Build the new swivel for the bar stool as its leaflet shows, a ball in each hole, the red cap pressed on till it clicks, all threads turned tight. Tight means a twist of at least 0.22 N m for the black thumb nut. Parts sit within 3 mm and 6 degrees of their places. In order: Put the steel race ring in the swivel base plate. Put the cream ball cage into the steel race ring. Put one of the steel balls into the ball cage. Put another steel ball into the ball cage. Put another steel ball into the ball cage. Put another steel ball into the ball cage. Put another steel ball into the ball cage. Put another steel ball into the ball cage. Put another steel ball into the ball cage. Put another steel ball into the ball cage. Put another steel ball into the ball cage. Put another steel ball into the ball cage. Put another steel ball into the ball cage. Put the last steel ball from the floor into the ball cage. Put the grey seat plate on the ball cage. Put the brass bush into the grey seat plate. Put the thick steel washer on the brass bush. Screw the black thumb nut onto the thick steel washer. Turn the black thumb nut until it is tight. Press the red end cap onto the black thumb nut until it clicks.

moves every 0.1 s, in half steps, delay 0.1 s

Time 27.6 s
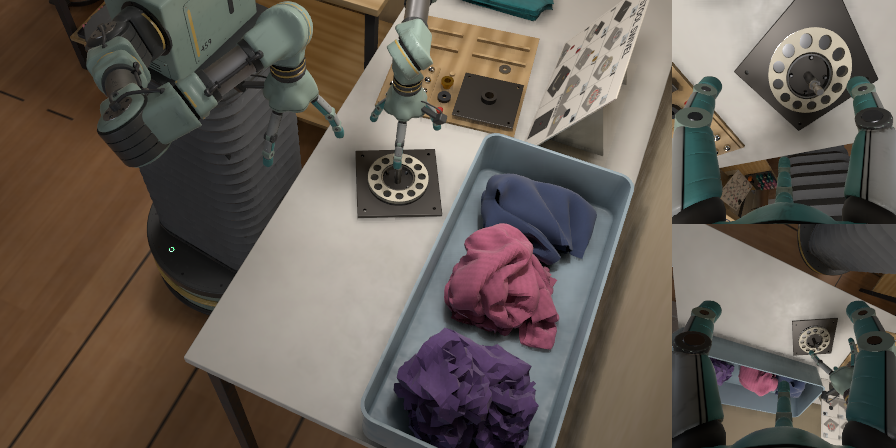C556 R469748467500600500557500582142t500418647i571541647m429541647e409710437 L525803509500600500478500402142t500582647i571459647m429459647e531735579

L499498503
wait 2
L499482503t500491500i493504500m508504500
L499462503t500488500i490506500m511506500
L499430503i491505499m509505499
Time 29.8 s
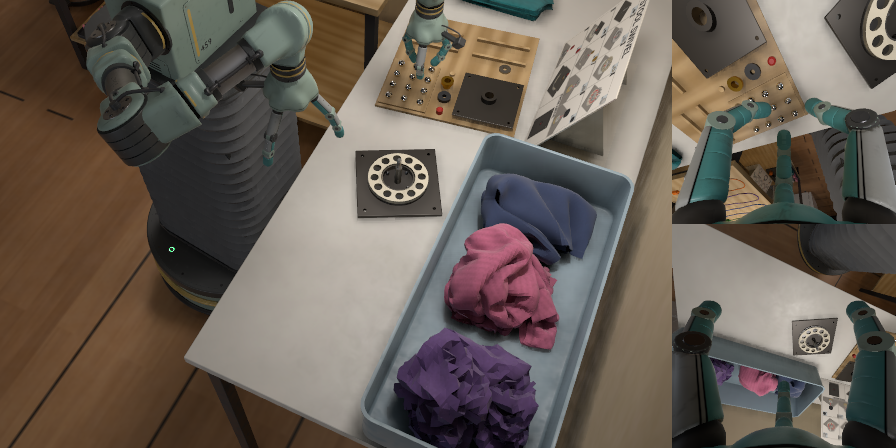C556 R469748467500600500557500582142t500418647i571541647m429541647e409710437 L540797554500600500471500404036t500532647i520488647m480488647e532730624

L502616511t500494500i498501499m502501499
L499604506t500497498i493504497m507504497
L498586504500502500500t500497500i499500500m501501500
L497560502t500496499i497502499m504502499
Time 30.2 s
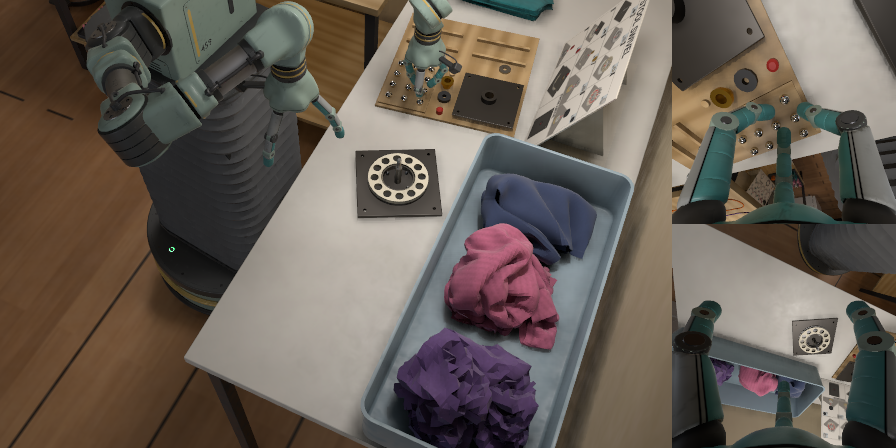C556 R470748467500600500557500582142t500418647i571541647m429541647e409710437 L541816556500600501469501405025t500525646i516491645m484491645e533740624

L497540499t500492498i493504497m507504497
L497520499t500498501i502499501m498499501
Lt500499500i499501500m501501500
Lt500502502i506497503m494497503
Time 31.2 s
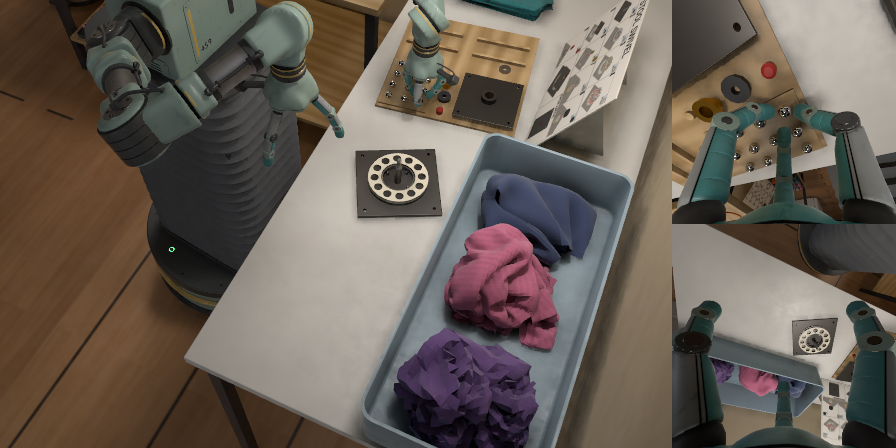C556 R469748467500600500557500582142t500418647i571541647m429541647e409710437 L541822555500600501469501405026t500521647i518490647m482490647e533744623

L497496499
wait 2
L499516498t500494500i496503500m505503500
L499530498
L498530501t500494500i496503500
Lt500494500i495503500m505503500
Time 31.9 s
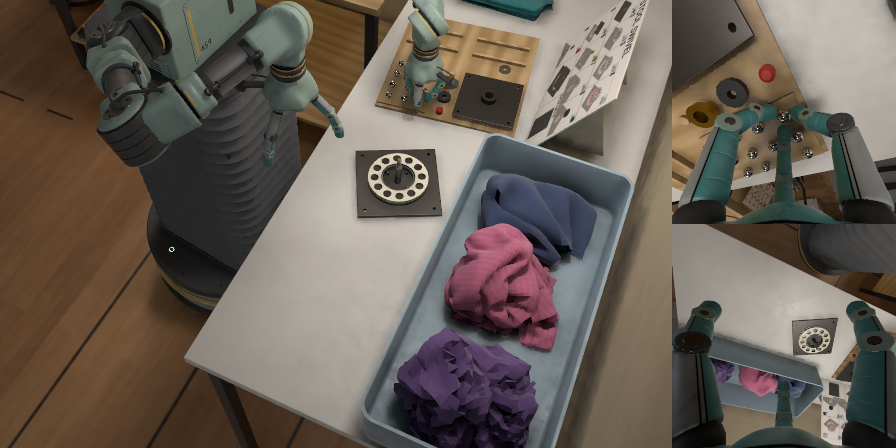C556 R469748467500600500557500582142t500418647i571541647m429541647e409710437 L541826555500600501469501405016t500516647i515492647m486492647e534746622

Lt500495500i495502500m501500500
L498502501t500499499i499500499m501501499
Lt500496498i495503497m506504497
L498500501500500500500t500493496i491505494m510506494
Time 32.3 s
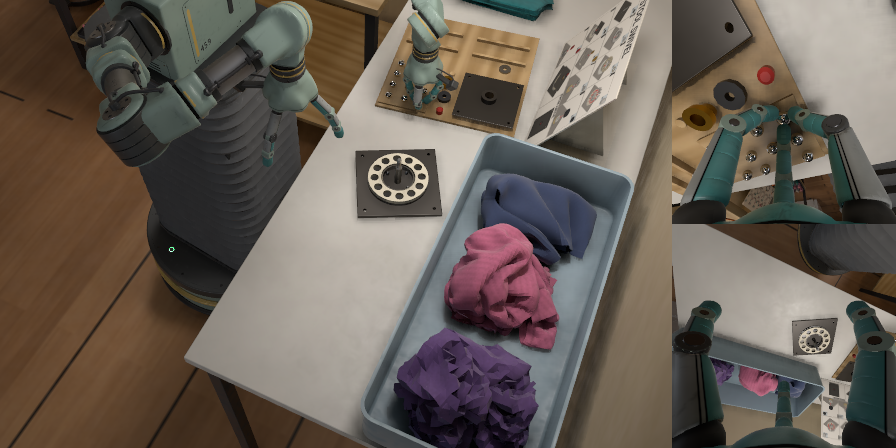C556 R469748467500600500557500582142t500418647i571541647m429541647e409710437 L541826555500600500469500405014t500514647i513492647m486492647e534746622

L498484501i491505495m510506495
L495466496
L484446477t500494497
L472440452
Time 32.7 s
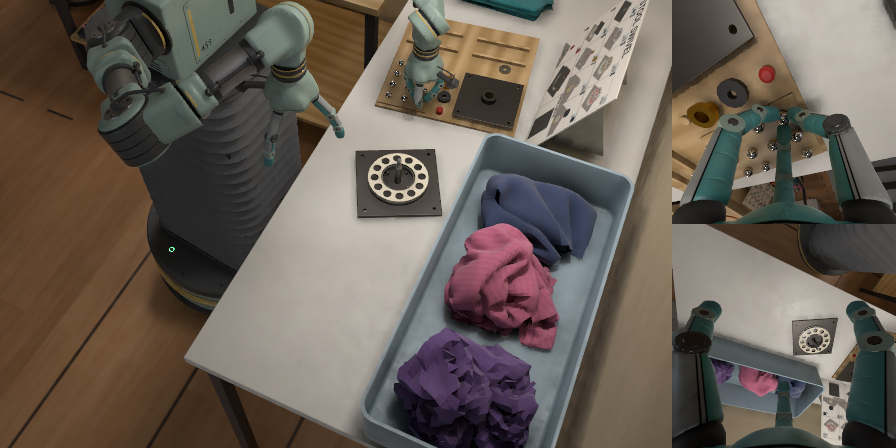C556 R470748467500600500557500582142t500418647i571541647m429541647e409710437 L540821554500600500469500405013t500513647i513493646m487492646e534744622

L456450421
L444466397
L438478385
L436484381
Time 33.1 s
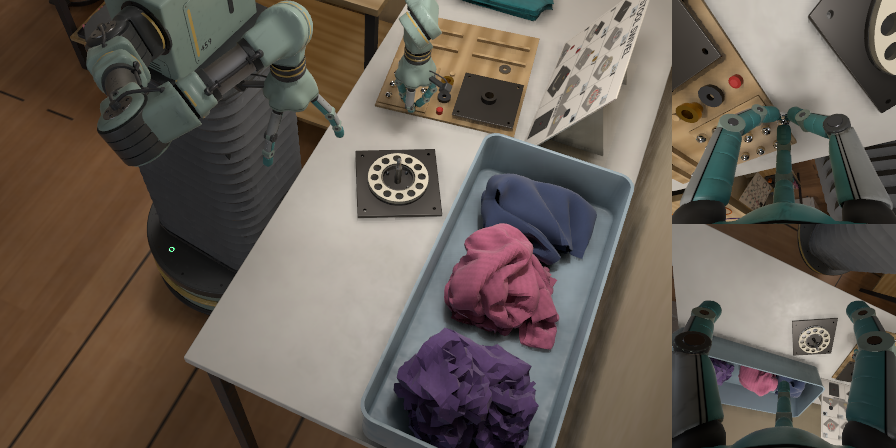C556 R469748467500600500557500582142t500418647i571541647m429541647e409710437 L532815538500600500469501405013t500513646i513493646m487492646e535741607

L434488383
L437490386
L439500394
L448510407
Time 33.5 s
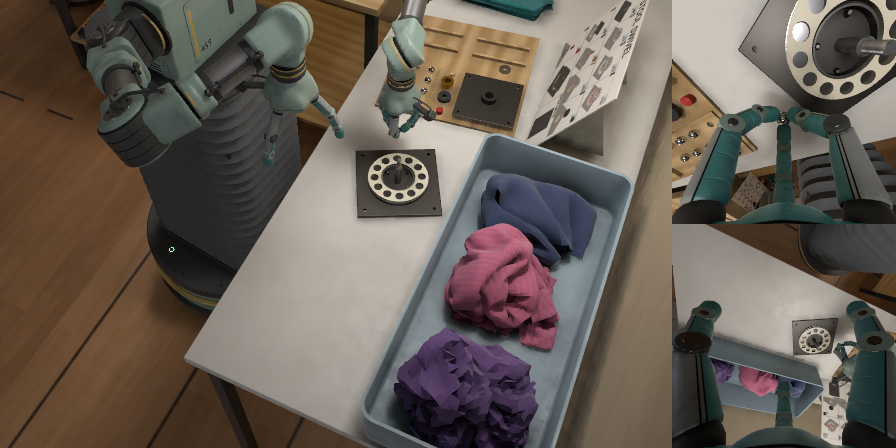C556 R469748467500600500557500582142t500418647i571541647m429541647e409709437 L523813520500600501469501405013t500513646i513493646m487492646e534741590

L463526436
L480536463
L491536487
L496528498
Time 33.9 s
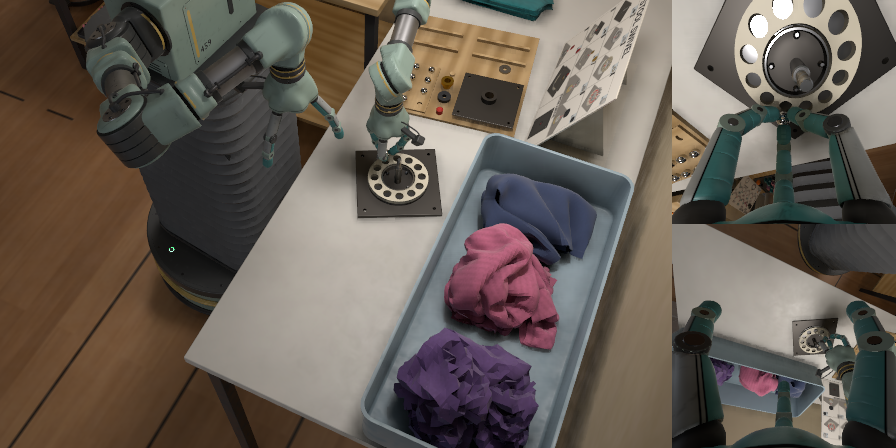C556 R469748466500600500557500582142t500418647i571541647m429541647e409709437 L516819508500600501469501405013t500513646i513493646m487492646e530745576

L499516503
hold
hold
hold
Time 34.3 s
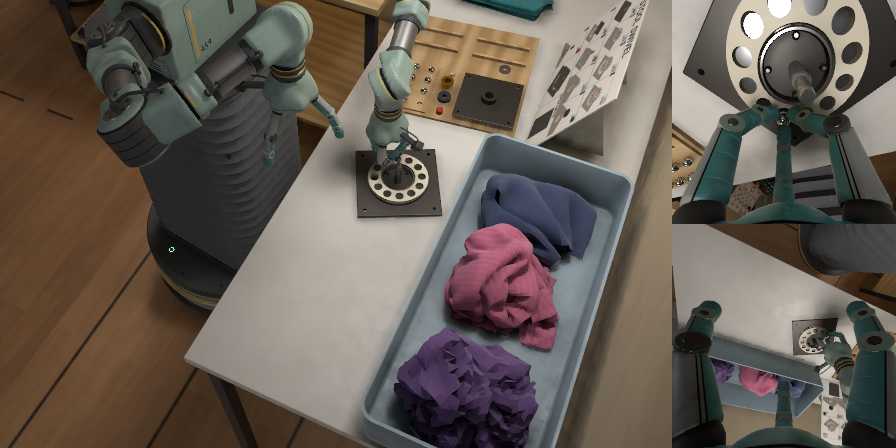C556 R469748467500600500557500582142t500418647i571541647m429541647e409710437 L516821508500600500469500405013t500513646i513493646m487492646e530747576

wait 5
L499496503t500497498i496502498m505503498
L499492503t500499500i499500500m501500500
L499480503t500501500i501499500m499499500
L499466506t500503500i502499500m498499500
L503452522498508501500t500504500i503498500m497498500
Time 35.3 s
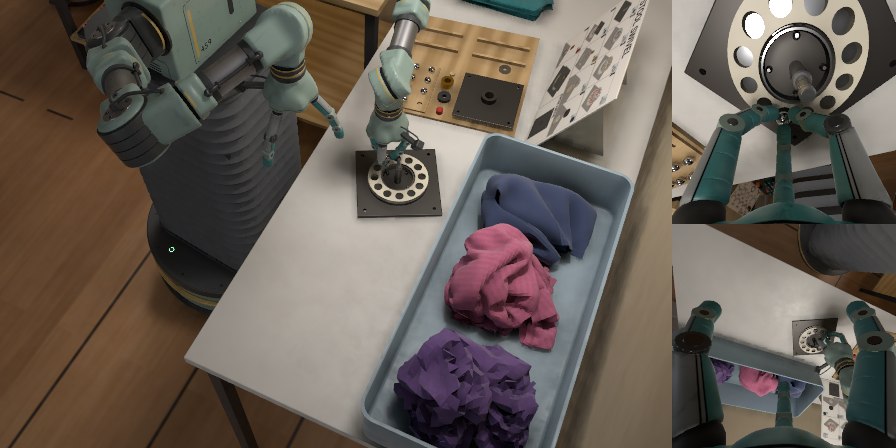C556 R469748466500600500557500582142t500418647i571541647m429541647e409710437 L517820508500600500469500405016t500515647i514492647m486491647e530745576

L510446544500516500500t500506500i504498500m496498500
L520458576500524500500
L528474602500530500500
L534492617500532500500
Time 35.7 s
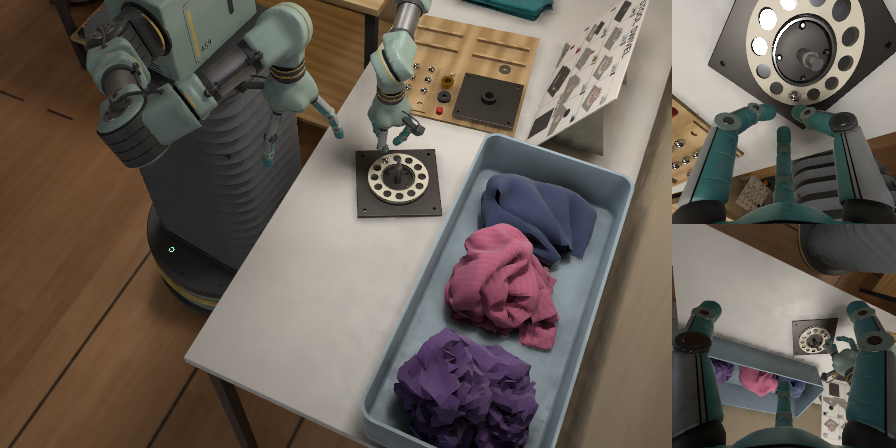C556 R469748466500600500557500582142t500418647i571541647m429541647e409710437 L519812517500600500460500409025t500520647i517490647m482489647e533739587

L536498623500534500500
L534502624500534500500
L534502624500534500500
L534508620501534502500
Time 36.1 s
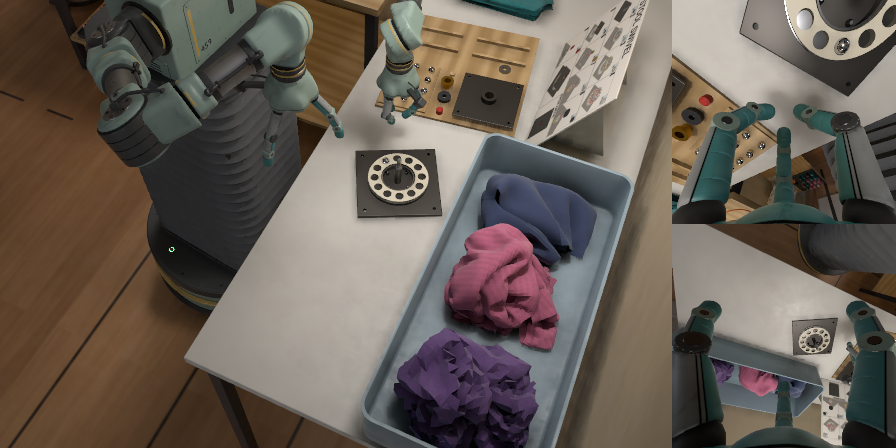C556 R469748467500600500557500582142t500418647i571541647m429541647e409710437 L525812538500600499442500419026t500521647i518490647m482489647e535737609

L531514612503532501500
L524530588502526499500
L515542560500520500500
L507544532
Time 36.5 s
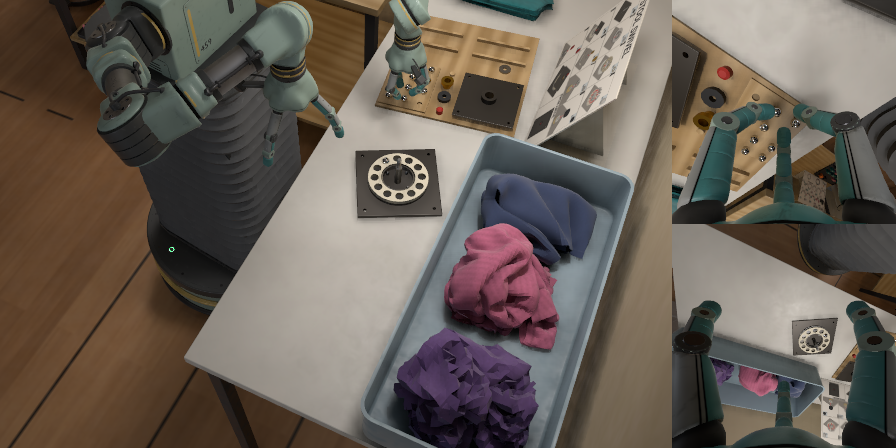C556 R469748467500600500557500582142t500418647i571541647m429541647e409710437 L531816556500600500428500431026t500521647i518490647m482489647e533739625

L502534513
L499518503
hold
hold
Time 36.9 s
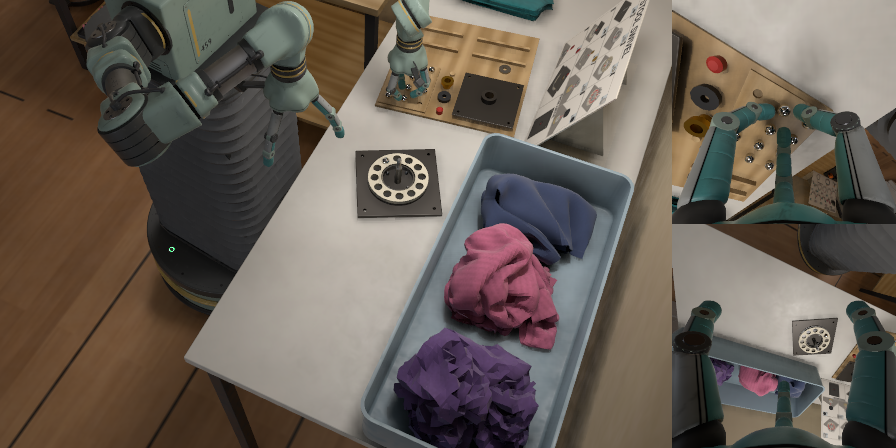C556 R470748467500600500557500582142t500418647i571541647m429541647e409710437 L532822559500600500425500433026t500521647i518490647m482489647e533741626

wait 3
L497498499
hold
hold
L497496499
hold
hold
L498514501t500495500i496502500m505503500
L500528500
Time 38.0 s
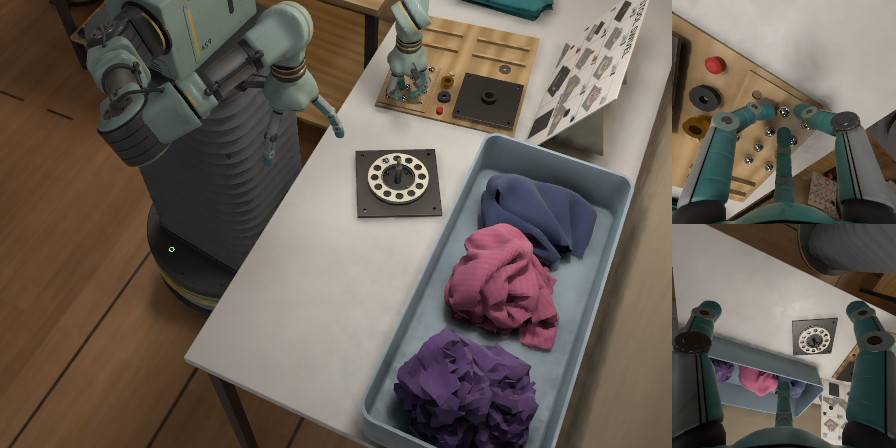C556 R469748467500600500557500582142t500418647i571541647m429541647e409710437 L531822559500600500426500433026t500521647i518490647m482489647e533741626

L498528501t500495500i496502500m505503500
Lt500495500i495503500m505503500
Lt500495500m505503500
Lt500499500i498501500m501501500
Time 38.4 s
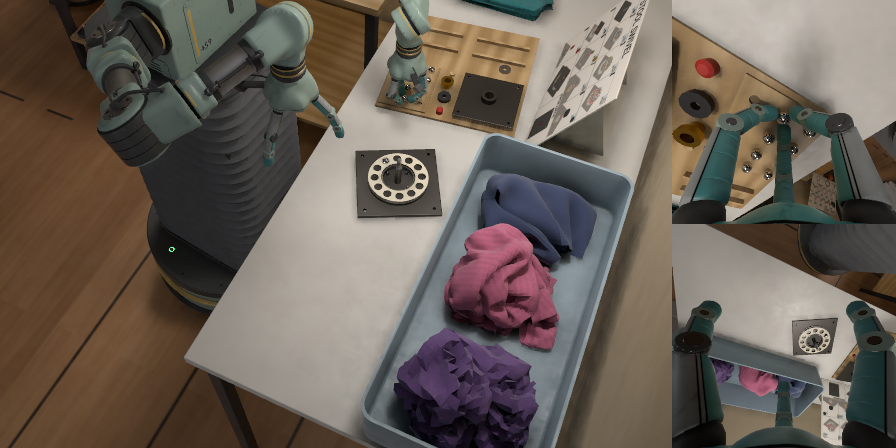C556 R469748467500600500557500582142t500418647i571541647m429541647e409710437 L531825559500600500426500433015t500515647i514492647m486492647e533743626

Lt500497498i495503497m505503497
L500502500t500494496i491505494m509506494
L499488498t500493496
L497470495i492504496
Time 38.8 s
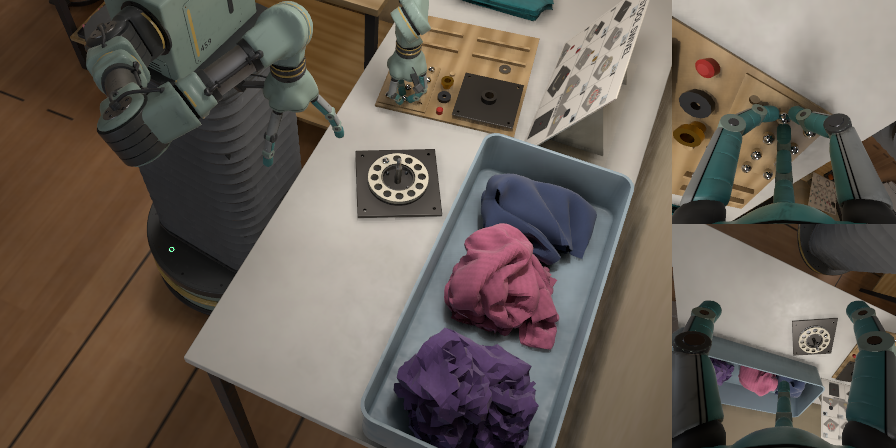C556 R469748467500600500557500582142t500418647i571541647m429541647e409710437 L531826559500600500426500433013t500514646i513493646m487493647e533743625

L490450478500498500500
L481440458500496500500
L469450427502492499500
L462464402502490499500
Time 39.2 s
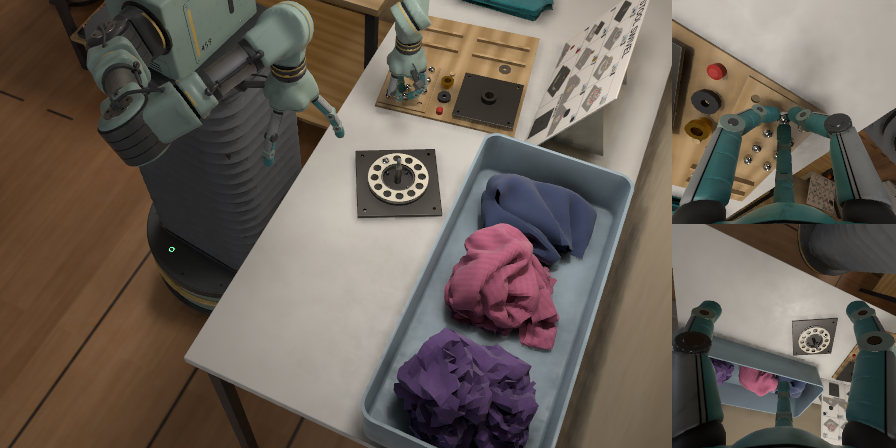C556 R469748467500600500557500582142t500418647i571541647m429541647e409710437 L530818554500600500427500432013t500514646i513493646m487493646e534739620

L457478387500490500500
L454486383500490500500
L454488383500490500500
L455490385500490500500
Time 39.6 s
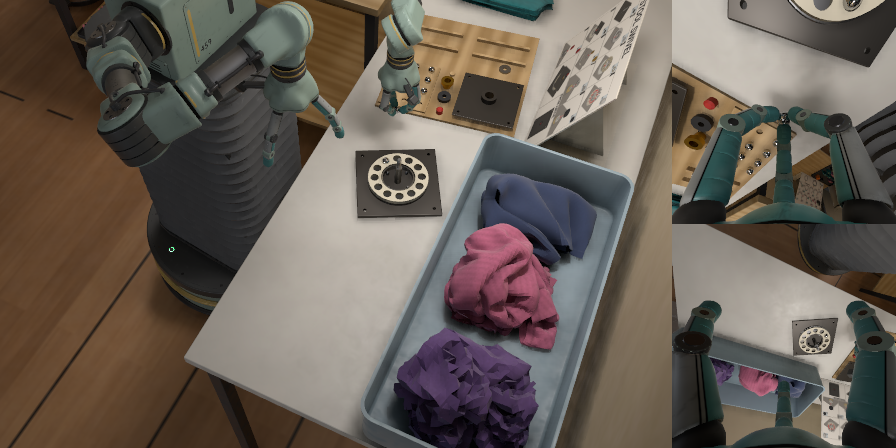C556 R469748467500600500557500582142t500418647i571541647m429541647e409710437 L523814534500600500431500428013t500514646i513493646m487493646e535739599

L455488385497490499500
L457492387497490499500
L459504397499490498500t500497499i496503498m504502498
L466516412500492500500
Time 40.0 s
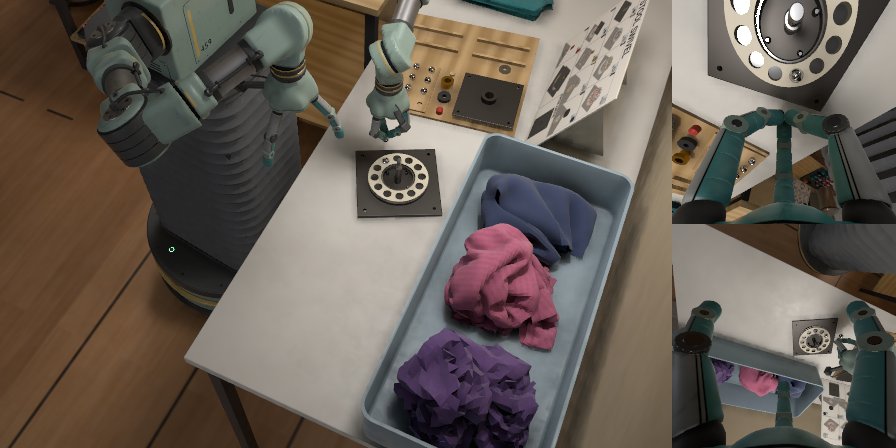C556 R469748467500600500557500582142t500418647i571541647m429541647e409709437 L515813514500600500436500424001t500509644i507496644m493497643e531739578

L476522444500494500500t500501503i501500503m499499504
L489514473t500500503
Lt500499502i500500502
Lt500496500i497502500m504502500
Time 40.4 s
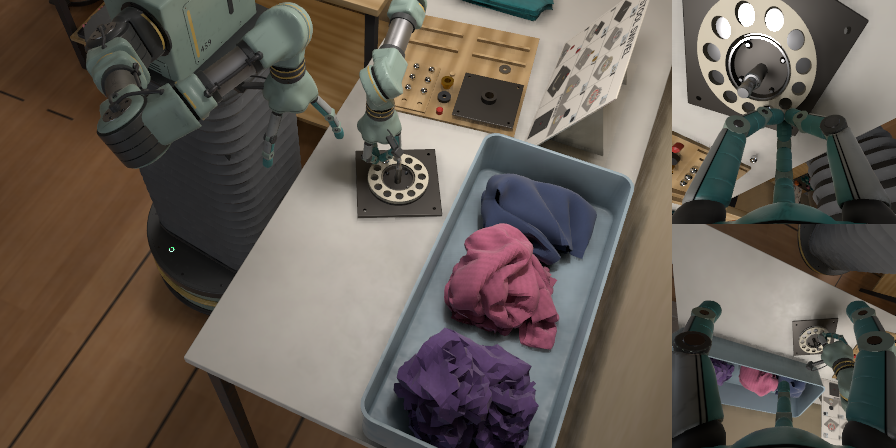C556 R469748466500600500557500582142t500418647i571541647m429541647e409709437 L512816504500600501438501421003t500510647i508496646m492496647e528742571

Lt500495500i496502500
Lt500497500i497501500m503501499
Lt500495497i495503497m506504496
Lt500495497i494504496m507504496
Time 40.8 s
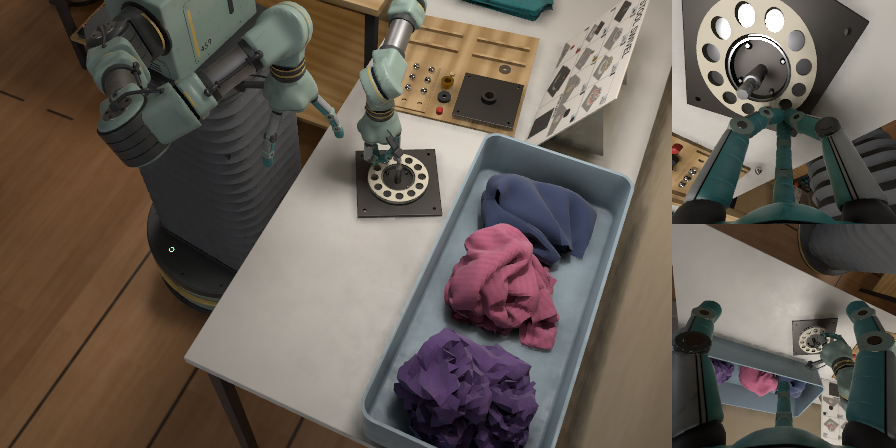C556 R469748467500600500557500582142t500418647i571541647m429541647e409710437 L512817504500600500438500421000t500507648i507496648m493496648e528742571

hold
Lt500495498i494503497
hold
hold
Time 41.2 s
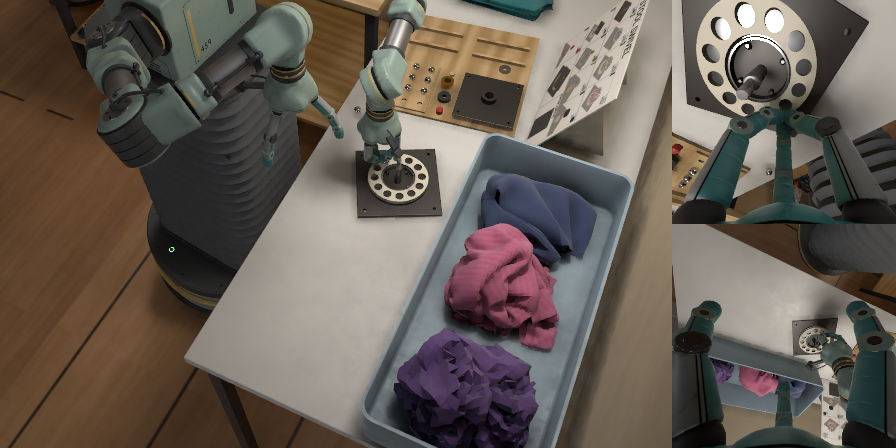C556 R469748466500600500557500582142t500418647i571541647m429541647e409710437 L512817504500600500438500421000t500507647i507496647m494496647e528742571

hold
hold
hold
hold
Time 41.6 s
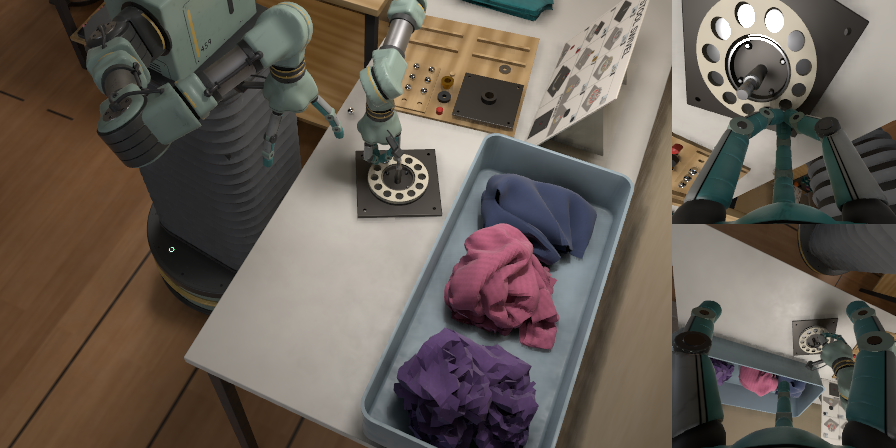C556 R469748466500600500557500582142t500418647i571541647m429541647e409710437 L512817504500600500438500421000t500507647i507496647m494496647e528742571

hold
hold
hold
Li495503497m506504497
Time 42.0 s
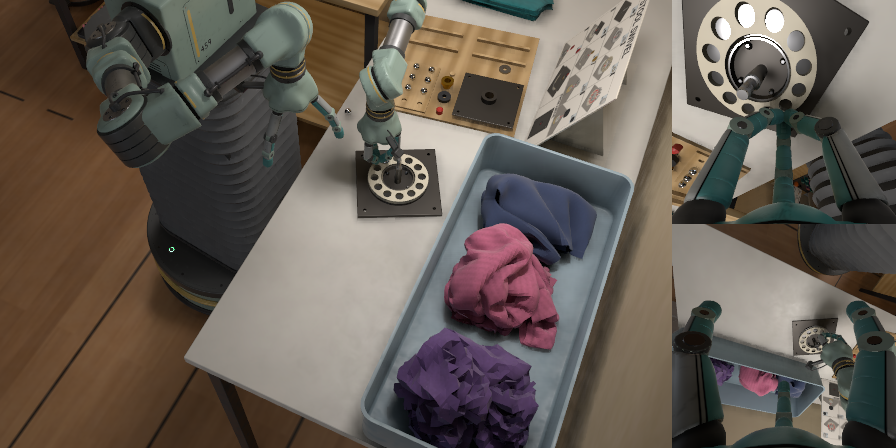C556 R469748466500600500557500582142t500418647i571541647m429541647e409710437 L512817504500600500438500421000t500507647i507496647m494496647e528742571

L498494501t500496498
L498482501t500500498i499500498m502501498
L496466505t500509499i506496499m494496499
L492454520t500514500i511493500m488493500
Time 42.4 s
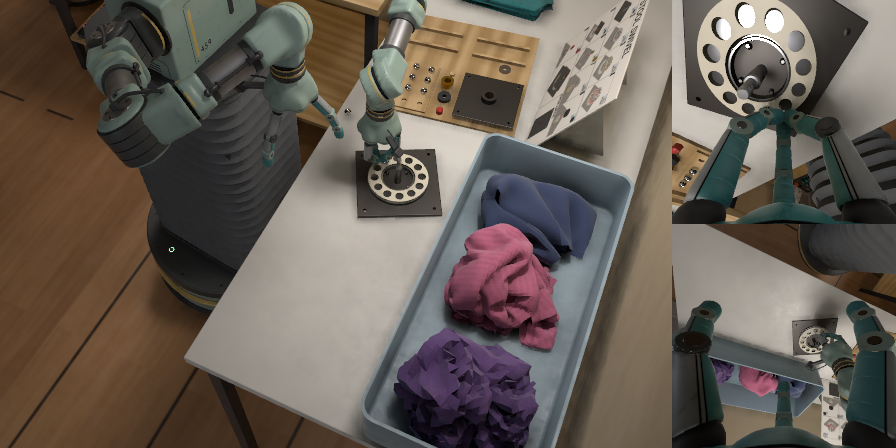C556 R469748466500600500557500582142t500418647i571541647m429541647e409710437 L512815504500600500438500421000t500508647i507496646m494496647e528740571

L487450541
L478466571
L469488594498500501500t500502500m496499500
L463508612
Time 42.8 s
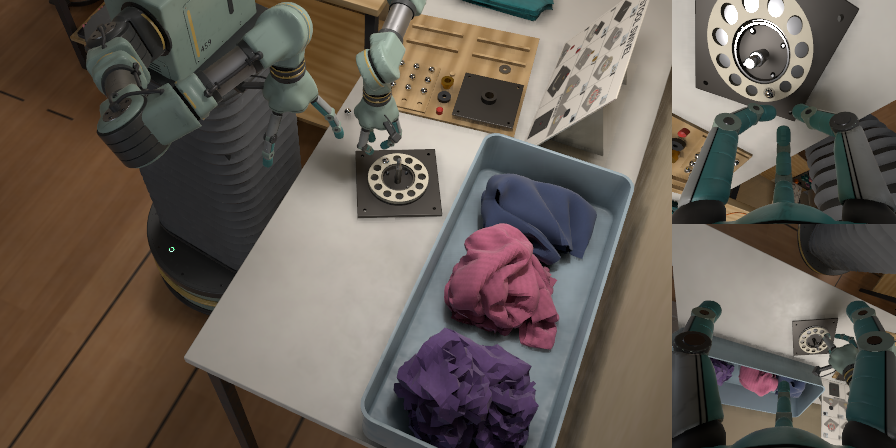C556 R469748466500600500557500582142t500418647i571541647m429541647e409710437 L509808512500600500438500421025t500521647i517489647m483489647e531736580

L462518618i501500500
L460520619
L459522618
L460526615
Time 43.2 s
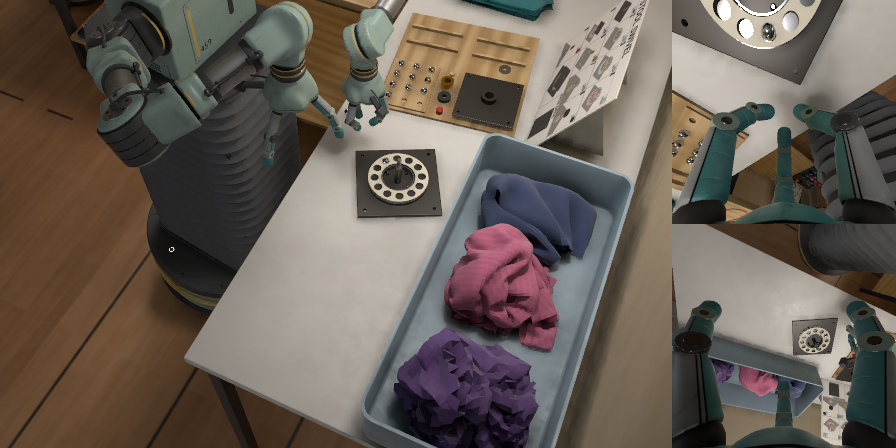C556 R469748467500600500557500582142t500418647i571541647m429541647e409710437 L503811532500600499438499421026t500521647i518489647m482490647e534739596

L462532608
L471542585
L479550558
L489546530
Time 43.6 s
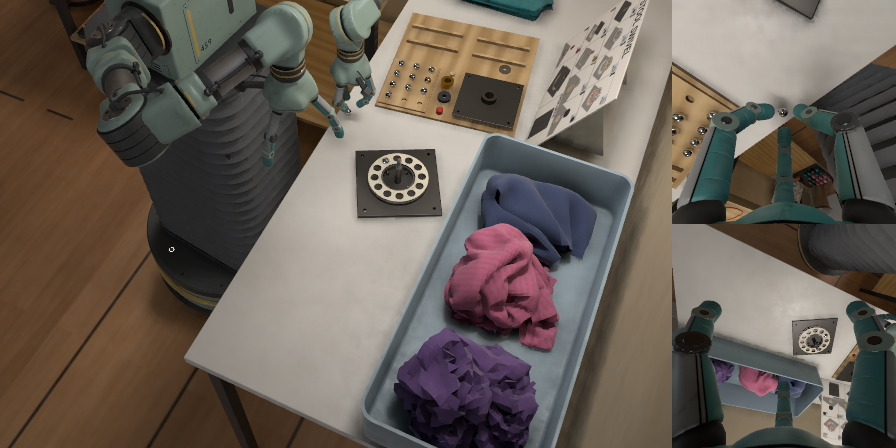C556 R469748467500600500557500582142t500418647i571541647m429541647e409710437 L497818549500600499438499421026t500521647i518489647m482490647e535744607

L493536512
L498520504
L498508501
hold
